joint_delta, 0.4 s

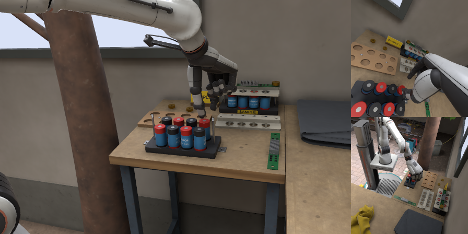R joints 50 3 104 4 45 -38, 481 -408 109, -1 0 -100, 84 -54 -1, 21, tips 21 37 177, 22 97 178, 9 62 105, -14 57 93, -30 56 84. Torso joints 363. Base. Camera -345 -410 438, 91 11 -39, 9 -99 -7

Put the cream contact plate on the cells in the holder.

R437571425327439570499t500500500i500499500m500500500r500500499l500500500 B500500500
